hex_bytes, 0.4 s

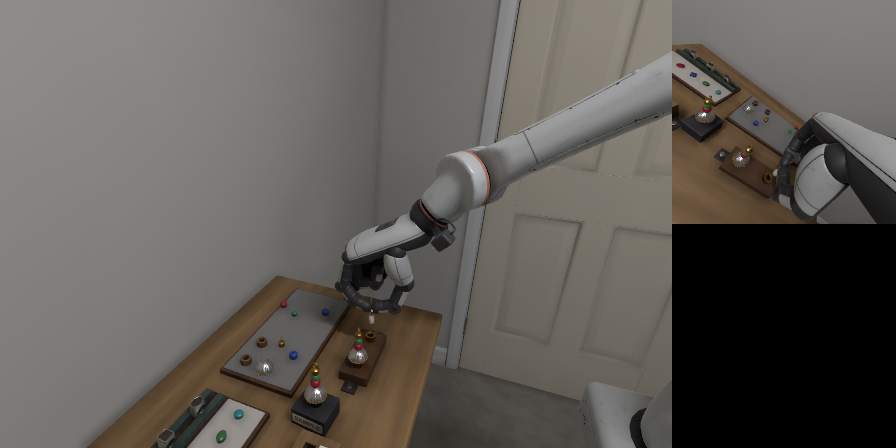R 67 416 583, 0 100 0, -92 0 39, 0, tips 24 55 155, 27 76 157, 9 64 91, -14 60 82, -31 59 74. Camera 497, 0 39 92, 100 -1 0

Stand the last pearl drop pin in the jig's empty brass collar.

7F97FF86B800800800FF5800800800800800800800800800800800800800800800
